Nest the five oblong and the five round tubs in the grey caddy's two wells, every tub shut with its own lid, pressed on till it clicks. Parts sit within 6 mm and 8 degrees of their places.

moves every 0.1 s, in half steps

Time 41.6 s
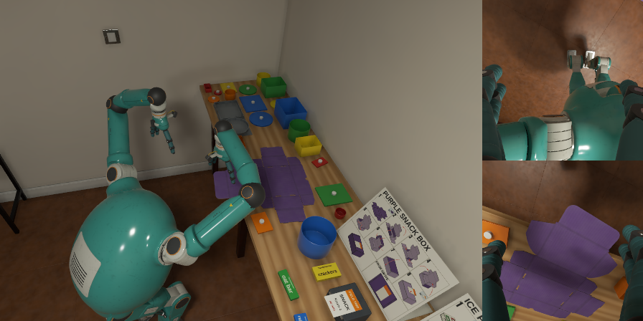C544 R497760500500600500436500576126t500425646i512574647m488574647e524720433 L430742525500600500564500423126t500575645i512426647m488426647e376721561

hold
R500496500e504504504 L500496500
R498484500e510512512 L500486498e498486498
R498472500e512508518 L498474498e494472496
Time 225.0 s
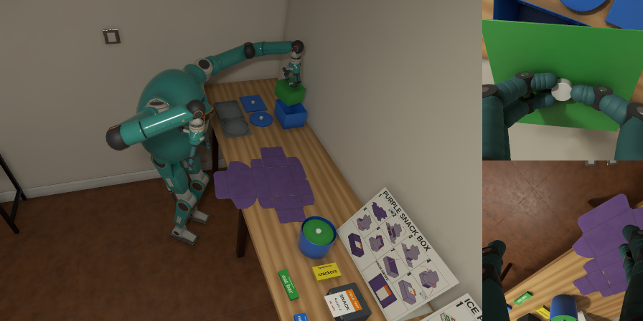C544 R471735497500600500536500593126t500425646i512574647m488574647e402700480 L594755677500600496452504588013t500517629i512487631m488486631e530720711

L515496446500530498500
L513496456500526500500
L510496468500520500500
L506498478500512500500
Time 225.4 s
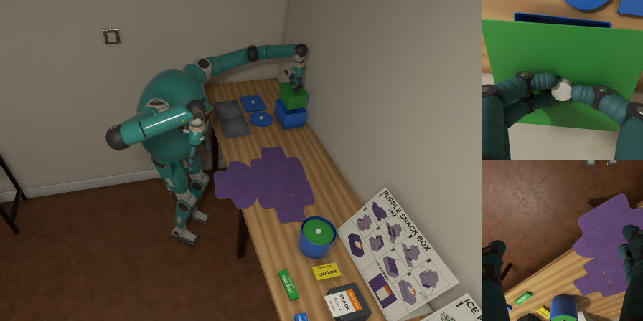C544 R471735497500600500536500593126t500425646i512574647m488574647e402700480 L597754667500600496471504595013t500517629i512487631m488486631e534721703

L502498490500506500500
L500498496
hold
L500498500
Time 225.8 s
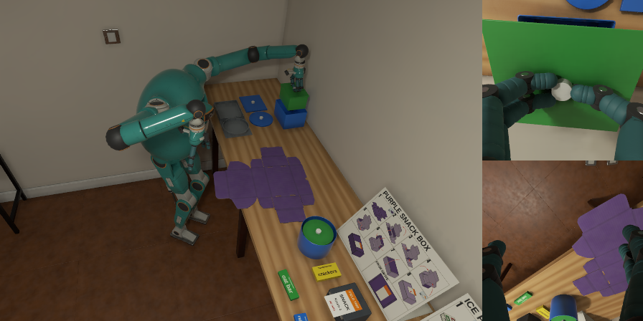C544 R471735497500600500536500593126t500425646i512574647m488574647e402700480 L598754666500600496473504596013t500517629i512487631m488486631e535721702

L500500500e498494504
L500510500e496498506
L498524500498498500500
L498542498
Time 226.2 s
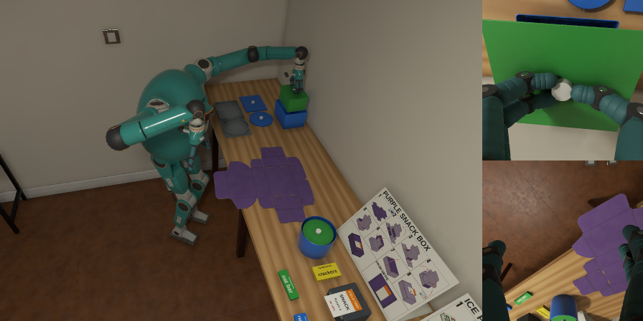C544 R471735497500600500536500593126t500425646i512574647m488574647e402700480 L598759666500600495472505596013t500517629i512487631m488486631e534721703

L498564500498498500500
L500576500
L500582500496500500500
L500576500
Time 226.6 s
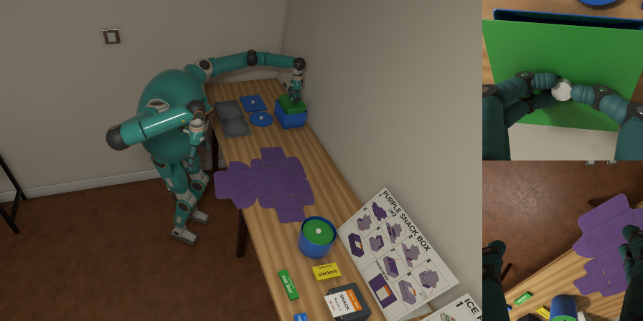C544 R471735497500600500536500593126t500425646i512574647m488574647e402700480 L598776665500600493472507596013t500517629i512487631m488486631e533729706

L498562500498500498500
L498544500
L498528500
L500516498
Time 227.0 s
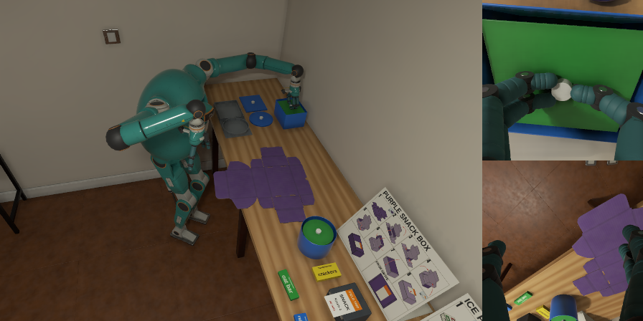C544 R471735497500600500536500593126t500425646i512574647m488574647e402700480 L598785665501600492471508596013t500517629i512487631m488486631e532733707

L500508500
hold
L500502502
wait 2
Lt500493496i500507496m500507496
L500500502t500501500i500501500m500501500
L500496502t500502500i500499500m500499500
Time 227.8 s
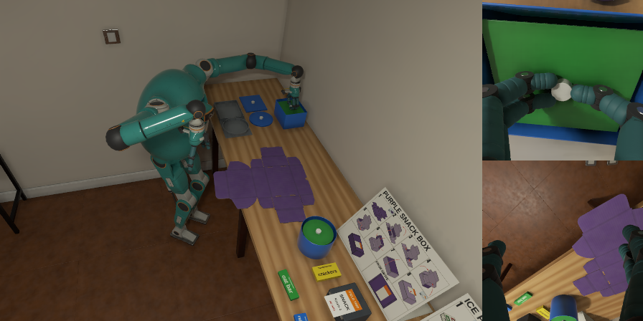C544 R471735497500600500536500593126t500425646i512574647m488574647e402700480 L598786665501600492472508596013t500517629i512487631m488486631e532734707

L500488500t500503500i500497500m500497500
L496472500500502500500t500504500i500496500m500495500
L488458500502504500500t500507500i500490499m500492499
L460468499504514500500t500513500i500484499m500485499e484476524
